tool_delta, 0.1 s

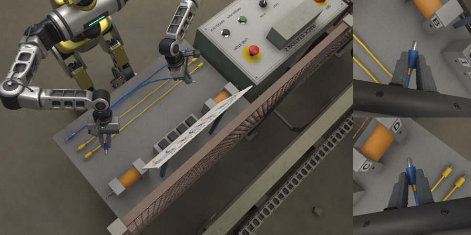R -165 1283 368, 2 86 -51, -100 0 -5, 14. L 154 1284 659, 44 88 -17, -15 -11 -98, 14. Base. Camera 1442, 8 93 35, 100 -8 0

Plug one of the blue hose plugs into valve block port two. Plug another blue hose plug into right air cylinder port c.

R484473526511500481486 L462554520487498517486
